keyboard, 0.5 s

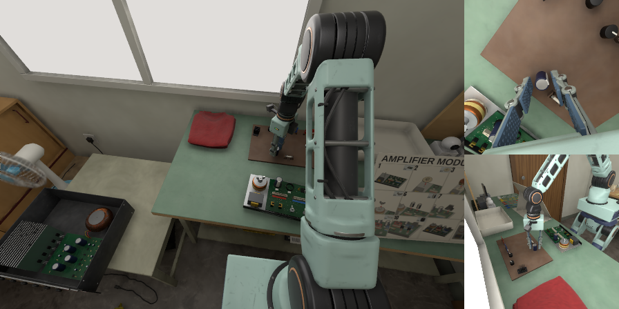R 193 649 555, 0 100 0, 65 0 76, 39. Base. Camera 696, 0 78 63, 100 0 0

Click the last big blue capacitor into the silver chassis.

> d1 f1 x27
